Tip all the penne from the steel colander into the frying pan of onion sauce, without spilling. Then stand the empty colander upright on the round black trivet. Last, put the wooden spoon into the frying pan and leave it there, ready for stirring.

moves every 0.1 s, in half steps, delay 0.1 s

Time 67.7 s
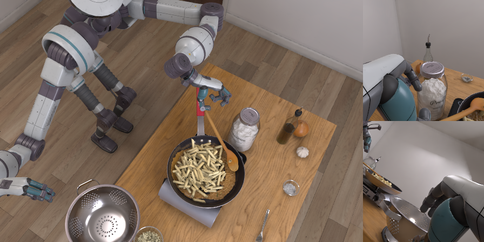C559 R383823358567573486572431491052t521522653i530594655m506594654e330882439 L547807453525585454405512471024t524473634i525411635m509446593e547794573

L480438556e491386563
L483450547e486402556
L488468533e487430540
L495478520e491458524
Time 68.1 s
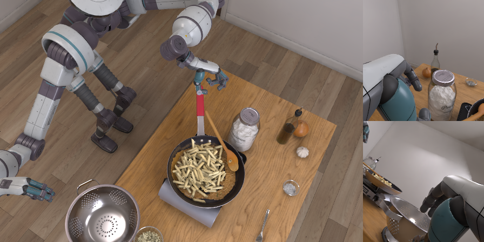C559 R383823358567572486572431491052t521522653i530594655m506594654e330882439 L543795464525585454405512471024t524473634i525411635m509446593e545771585

L499490507e495480509
hold
L500500500
hold
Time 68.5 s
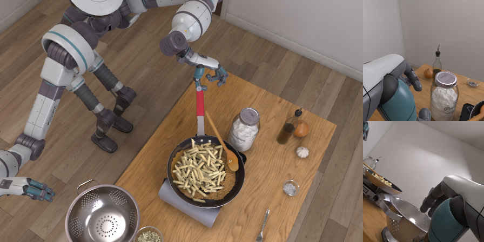C559 R383823358567573486572431491052t521522653i530594655m506594654e330882439 L543793466525585454405512471024t524473634i525411635m509446593e544765589

hold
Lt502483502i504507503m499504502
Lt502482501m499498508
Lt502484501i504507503m499497510
